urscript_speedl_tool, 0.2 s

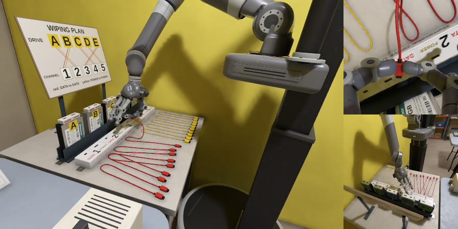R -170 356 769, -5 99 -12, -72 -12 -68, 7, tips 0 -18 158, 30 95 176, 0 13 160, -30 95 176. Base. Camera 454, 3 39 92, 100 -8 0

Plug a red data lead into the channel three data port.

speedl(in_tool([-0.108, 0.064, -0.015, 0.05, 0.21, -1.36]), a=5)
rq_move(255)
set_thumb([0.000, 0.000, 0.000])
set_index([0.000, 0.000, 0.000])
set_middle([0.000, 0.000, 0.000])
set_ring([0.000, 0.000, 0.000])
set_base([0.000, 0.000, 0.00])
